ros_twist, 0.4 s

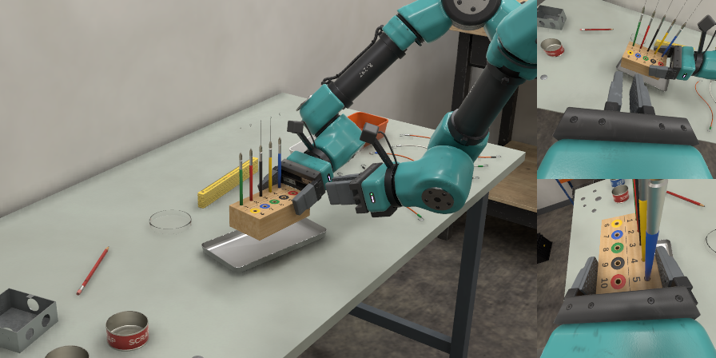R 725 -81 120, 51 79 -34, 84 -55 0, 80. L 604 72 217, 89 -32 -32, -33 -94 1, 15. Camera 492 1347 826, 16 -89 -42, -98 -18 1

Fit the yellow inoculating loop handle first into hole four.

right_twist: {linear: {x: 0.055, y: -0.058, z: -0.082}, angular: {x: 0.02, y: -0.02, z: -0.19}}
right_gripper: {position: 0.070}
left_twist: {linear: {x: 0.000, y: 0.000, z: 0.000}, angular: {x: 0.00, y: 0.00, z: 0.00}}
left_gripper: {position: 0.015}
